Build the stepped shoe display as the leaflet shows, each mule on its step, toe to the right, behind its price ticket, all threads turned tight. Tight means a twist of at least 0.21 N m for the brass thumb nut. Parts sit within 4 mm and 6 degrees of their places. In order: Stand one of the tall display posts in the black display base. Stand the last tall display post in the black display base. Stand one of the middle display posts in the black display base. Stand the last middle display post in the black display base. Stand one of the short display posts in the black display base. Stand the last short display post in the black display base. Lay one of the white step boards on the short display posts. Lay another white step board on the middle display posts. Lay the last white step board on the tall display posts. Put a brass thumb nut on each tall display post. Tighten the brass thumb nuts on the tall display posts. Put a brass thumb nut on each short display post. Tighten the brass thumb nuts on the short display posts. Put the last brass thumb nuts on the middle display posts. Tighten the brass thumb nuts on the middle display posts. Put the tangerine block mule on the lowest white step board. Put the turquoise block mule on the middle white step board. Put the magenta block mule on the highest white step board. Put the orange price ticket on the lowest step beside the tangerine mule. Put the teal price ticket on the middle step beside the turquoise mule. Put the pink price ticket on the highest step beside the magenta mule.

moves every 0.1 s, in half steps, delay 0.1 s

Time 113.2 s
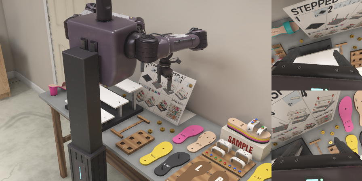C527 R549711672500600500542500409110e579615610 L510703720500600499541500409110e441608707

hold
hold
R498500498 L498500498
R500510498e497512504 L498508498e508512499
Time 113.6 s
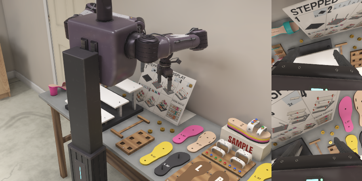C527 R549711672500600500542500409110e579615610 L510703720500600500541500409110e441608707

R500526498e497528504 L499524496e508528499
R499538496e497540504 L500540498e509540497
R498544498e497546504 L500544498e509546497
R500540498e497544504 L498540498e506546499
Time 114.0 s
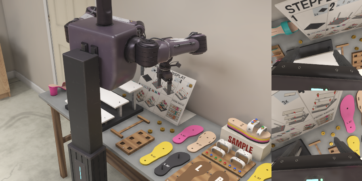C527 R549718672500600500542500409110e579620610 L510710720500600499541500409110e442613707

R498528498e497536504 L498528498e504538499
R498512498 L498512498
R499502496
hold
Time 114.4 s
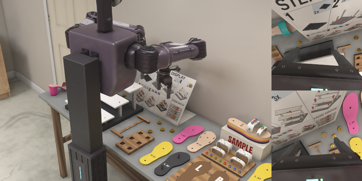C527 R549723672500600500542500409110e579628610 L510715720500600499541500409110e441621707

hold
hold
R519498485 L510500477500490500460e517494497
R540494469 L520502455500480500460e525492494
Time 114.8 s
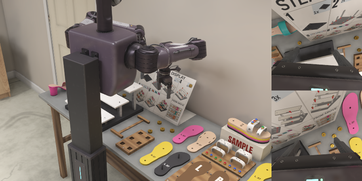C527 R549723671500600500542500409110e579627610 L510715720500600499542500409110e441621707

R563492452 L532502435500472500460e536496492
R575492442 L538500423500466500500e543494489
R580492441 L541502420502462500460e549498486
R578494441 L539506420500462500460e547512486
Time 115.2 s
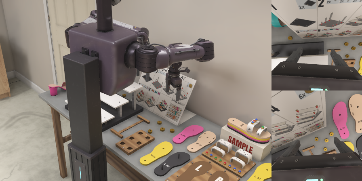C527 R564722662500600500542500409110e586625599 L518716706500600500561500421085e448618706

R579490443 L538502421500462500465e550502482
R577492443 L536504423500462500500e555500477
R577490443 L538502423500462500500e553518477
R577488445 L538506423500464500500e551534477
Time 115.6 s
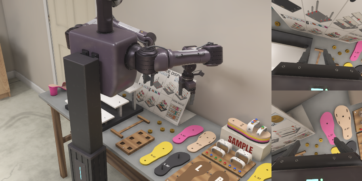C527 R582720649500600500542500409110e592624583 L527717689500600500581500442042e458619702

R575492444 L530534432500468500500e547544474
R572492448 L524562445500472500500e548550470
R556492459 L523580451500474498500
R537496472 L521592453500476498500
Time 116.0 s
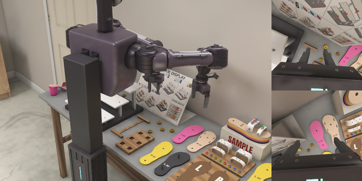C527 R599718638500600500542500409110e594621570 L534726675499600500593501463042e468628697

R517496485 L521594453500478500500
L523592453500478498500
L523592453500478498500
L520588455500478498500
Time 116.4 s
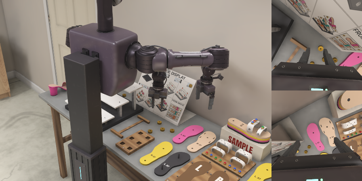C527 R602718635500600500542500409110e594621567 L540748664500600500598500480042e477642687

L515570462500482498500
L510548475500488498500
L504524489500494498500
L499506496500498500500
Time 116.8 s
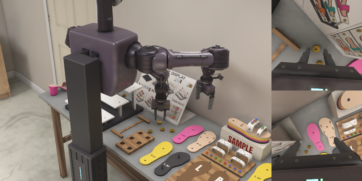C527 R602718635500600500542500409110e594621567 L544762657500600500600500491042e483653676

hold
hold
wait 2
R498498500 L496498501
R498496502 L495498503
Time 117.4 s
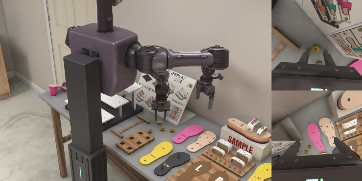C527 R602718635500600500542500409110e594621567 L544762657500600500600500492042e483654675

hold
hold
hold
L494508497500494500500
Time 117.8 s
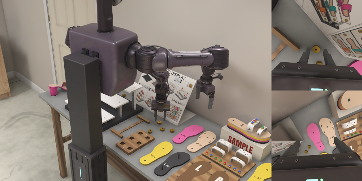C527 R602718635500600500542500409110e594621567 L544762658500600500600500492042e483654675

L494520497500490500500
L494522499500490498500
L494518499500492498500
L494510499500494500500
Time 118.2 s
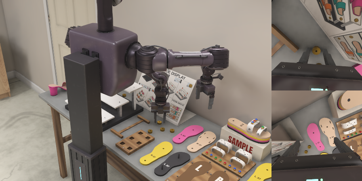C527 R602718635500600500542500409110e594621567 L543766657500600500600500498042e483656674

hold
hold
L496498501500500500460
L496498501500500500460
L496498501500500498460
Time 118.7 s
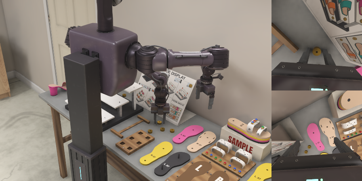C527 R602718635500600500542500409110e594621567 L543767657500600500600500500042e482657673

hold
L498498500500500500463
L498498498
L496494497
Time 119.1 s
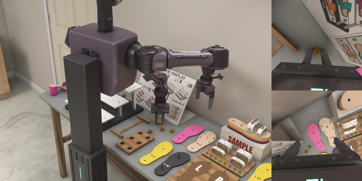C527 R602718635500600500542500409110e594621567 L543767657500600500600500500027e482657673

L494472501
L490448508500496500500
L476430522500486500500e478464553
L459422535500476500500e462460566
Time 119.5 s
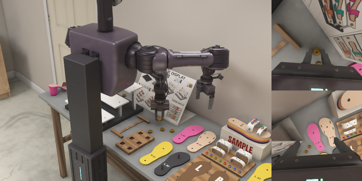C527 R602718635500600500542500409110e594621567 L542760658500600500600500503027e481654677

L452418542500470500500e450462566
L451416546498470500500e449464558
L451418546498470502500e448462552
L451418546500468502500e453446547
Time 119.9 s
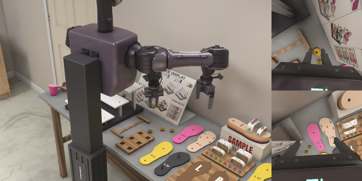C527 R602718635500600500542500409110e594621567 L532742668501600500597499524027e470646692

L452418544500468500500e458430541
L452418544500470500500e459416535
L450422544500470502500e454418528
L449430546500470502500e453422522
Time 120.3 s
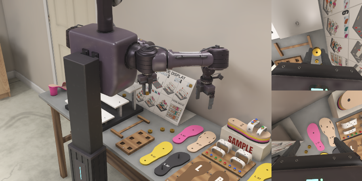C527 R602718635500600500542500409110e594621567 L522724678501600500588499547027e458631702

L447454547500468502500e450434518
L446476551500464500500e449460513
L444488553500464500500e441482514
L444492553500464500500
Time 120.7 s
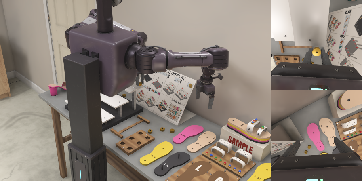C527 R602718635500600500542500409110e594621567 L511715689500600501573499568027e446617706

L444492553500464500500
L444490553500464500500
L444492553500464500500
L444492553500464500500
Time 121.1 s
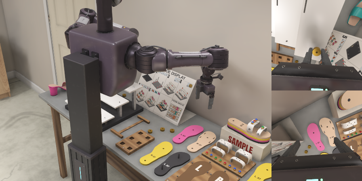C527 R602718635500600500542500409110e594621567 L499713701500600500552500586027e432616708

L444492553500466500500
L444492553500466500500e452496496
L444492553500464500500
L444492551500464500500
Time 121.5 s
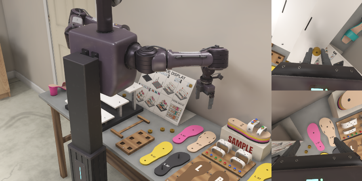C527 R602718635500600500542500409110e594621567 L486712713500600500527500596027e419617707

L444492551500464502500
L444492553502464502500
L446492551502464500500
L444492551500464500500
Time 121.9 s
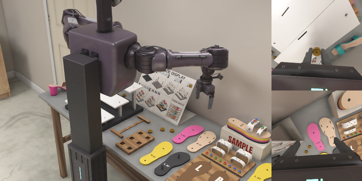C527 R602718635500600500542500409110e594621567 L474711724500600500499500600027e408617705

L444492551500464500500e475494492
L446492553502464500500
L446490551502464500500
L445494549500466500500
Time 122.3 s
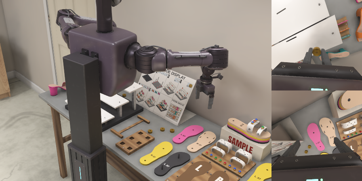C527 R602718635500600500542500409110e594621567 L462709736500600501472499596027e401617703

L447504549500466500500
L451516546500468500500
L468530529500480500500
L486538512502490500500
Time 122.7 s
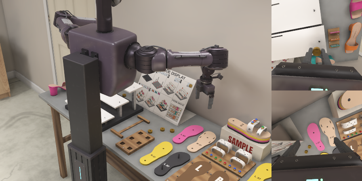C527 R602718635500600500542500409110e594621567 L451712747500600500449500586027e397619701

L496524501
L500506498
hold
hold
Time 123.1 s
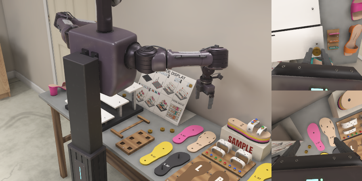C527 R602718636500600500542500409110e594621567 L450716748499600501447499585027e398621702

hold
hold
L501498496
hold
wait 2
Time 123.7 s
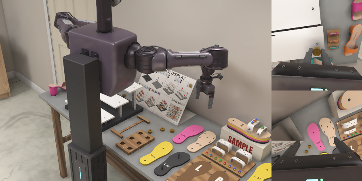C527 R602718636500600500542500409110e594621567 L451716747499600501447499585027e398621702

R480520498500498500460
R460542499500498500460 L500498498
R441560498500496500460 L500498498
R431570500502496500460
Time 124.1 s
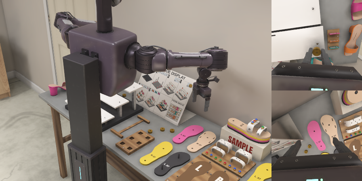C527 R596724636500600500543500410096e594623568 L451716747499600501447499585027e398621702

R427576501502494500460
R427576499500494500468e495532542
R425576499500496500500
R427576501502496500500
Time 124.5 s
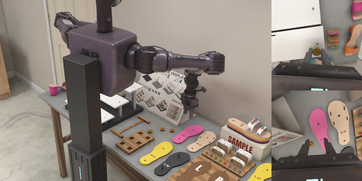C527 R580741636500600500546500411042e593630574 L451716747499600501447499585027e398621702

R427576499502494500500
R431572498500494500500
R445558498
R462540499502498500500
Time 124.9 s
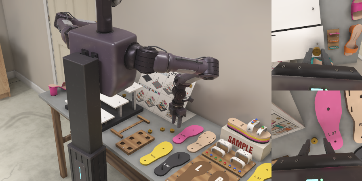C527 R565758636500600499550500413042e590640582 L451716748499600501447499585027e398621702

R480520498
hold
hold
hold
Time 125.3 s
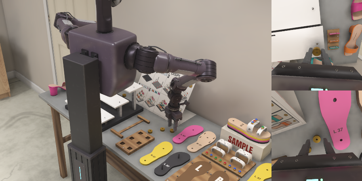C527 R561762636500600500550500414042e588644585 L451716748500600501447499585027e398621702

hold
hold
hold
R503500496
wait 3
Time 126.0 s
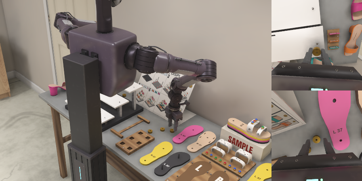C527 R561762636500600500550500414042e588644585 L451716748499600501447499585027e398621702

R498510498500498498500
R498522500500496498500
R498524500500496500500
R500520498
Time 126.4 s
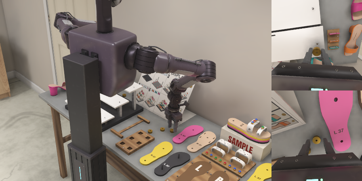C527 R561764636500600500552500414042e588646586 L451716748499600501447499585027e398621702

R500512498500498500500
hold
hold
R501498496500500500460
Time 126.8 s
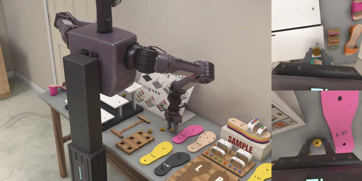C527 R561767636500600500553500415042e587647587 L451716748499600501447499585027e398621702

R501498496500500500460
R500500498500500500460
R500500498
R498498498500500500463
hold
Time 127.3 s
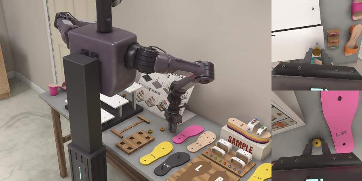C527 R561767636500600500553500415025e587647587 L451716748499600501447499585027e398621702

R500494498
R500474498
R495452503500496500500
R481442515500484500500e503468515
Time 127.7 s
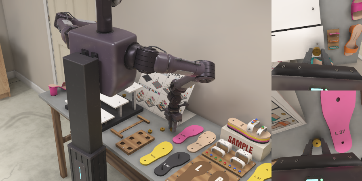C527 R561763636501600500553499415025e587646586 L451716748499600501447499585027e398621702

R465444526500474500500
R457450535500468500500
R455454539500464500500
R455454539500464500500
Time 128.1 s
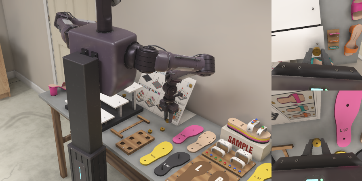C527 R553752643500600500569500428025e587640591 L451716747499600501447499585027e398620702

R455454537500464500500
R455454537500464500500
R453454536500466500500
R453452536500466500500
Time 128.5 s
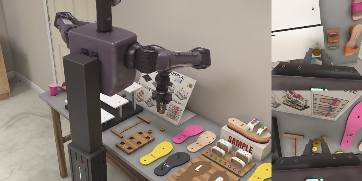C527 R543742652501600500586499450025e584636601 L451716748499600501447499585027e398620702

R455452539500464500500e473470550
R455454537500464500500e471470548
R455454537500466500500e470474543
R455454537500466500500e466474545
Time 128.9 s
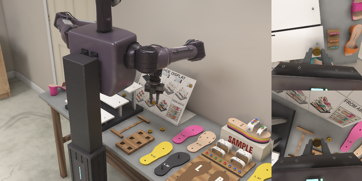C527 R533732661501600500597499475025e578630611 L451716748499600501447499585027e398621702

R455454537500464500500
R455454537502464502500
R455452537502466502500
R455454537500466500500
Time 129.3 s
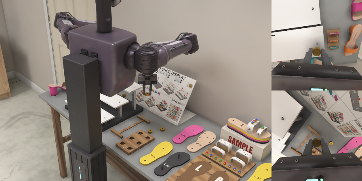C527 R522722669500600500600500502025e571624620 L451716748500600501447499585027e398621702

R455454537500464500500e446458541
R455454537500464500500e445448537
R455458537502466500500e445462533
R455478535502468500500e448480529
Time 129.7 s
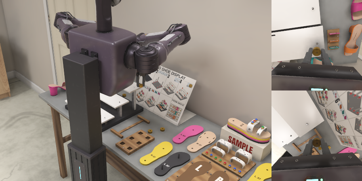C527 R512712678500600500596500529025e560615627 L451716748499600501447499585027e398620702

R462500532500468500500e448500529
R476524520500478500500e459514523
R489536506e477524514
R498526498502498500500
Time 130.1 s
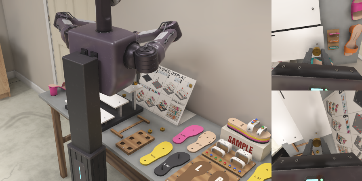C527 R505714684500600500588500547025e550613633 L450716748500600501447499585027e398620702

hold
R501498496
hold
R498500500 L497498495
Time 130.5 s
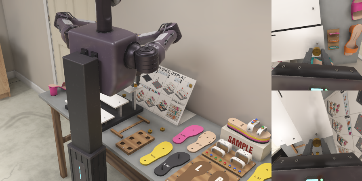C527 R505716685500600501588499547025e550615633 L451716747499600501447499585027e398620702

R492506509 L486506489498500498500
R489510518498500500500 L476512484
R489510516 L480512484
R494510509 L488508490
